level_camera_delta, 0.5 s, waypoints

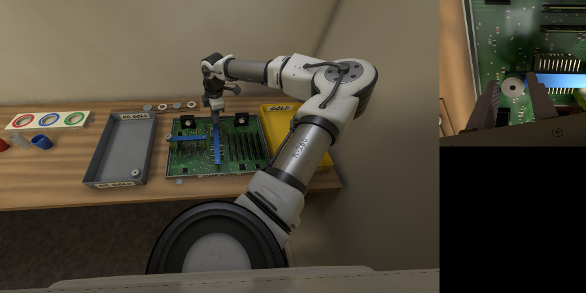R -20 513 517, 0 100 0, 30 0 -96, 34. Base. Head -2 54. Camera 1410, 0 81 58, 100 0 0

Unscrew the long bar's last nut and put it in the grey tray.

R500500500500584500501
